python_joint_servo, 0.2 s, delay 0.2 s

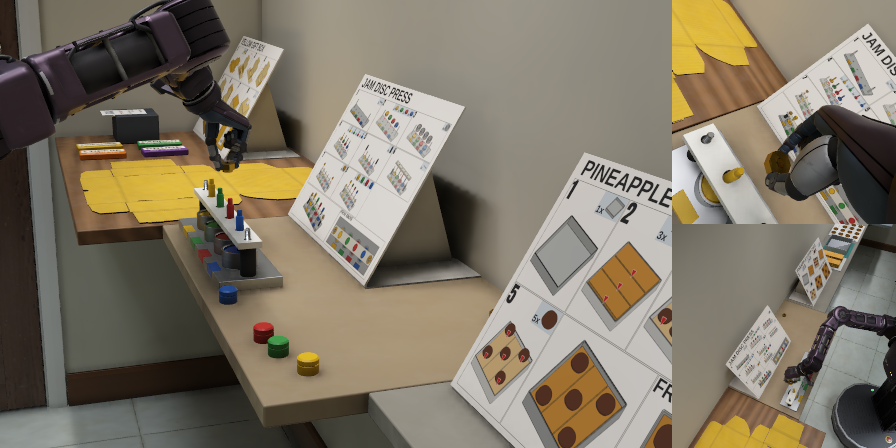R joints 108 11 -115 79 74 -65 84, 612 7 134, 0 0 -100, 99 -16 0, 11, tips 11 23 104, 13 56 105, 5 38 53, -8 35 47, -18 35 43. Torso joints 579. Base. Camera -423 -1148 463, 72 63 -27, 66 -75 1
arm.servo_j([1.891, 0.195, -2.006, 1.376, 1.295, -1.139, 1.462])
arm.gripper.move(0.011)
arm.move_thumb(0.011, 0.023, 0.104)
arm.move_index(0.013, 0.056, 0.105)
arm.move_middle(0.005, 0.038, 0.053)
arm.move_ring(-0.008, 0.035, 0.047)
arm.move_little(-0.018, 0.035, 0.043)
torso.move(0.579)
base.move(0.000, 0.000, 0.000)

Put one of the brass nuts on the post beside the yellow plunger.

arm.servo_j([1.799, -0.020, -1.965, 1.113, 1.300, -1.159, 1.434])
arm.gripper.move(0.000)
arm.move_thumb(0.014, 0.041, 0.098)
arm.move_index(0.016, 0.038, 0.099)
arm.move_middle(0.005, 0.037, 0.054)
arm.move_ring(-0.009, 0.036, 0.047)
